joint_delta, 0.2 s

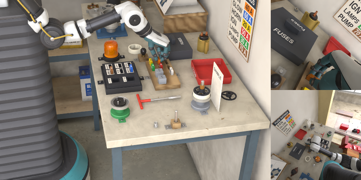R joints 24 4 83 3 -70 2, 575 -265 45, 0 0 -100, 100 -5 0, 2, tips 16 40 124, 24 56 126, 6 56 125, -10 40 63, -21 39 57. Torso joints 425. Base. Camera 145 -1679 895, 19 80 -56, 97 -24 -1

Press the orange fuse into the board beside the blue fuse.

R510504543503449502498t509549463i493470483m498474483r500500498l500501498 B500500500
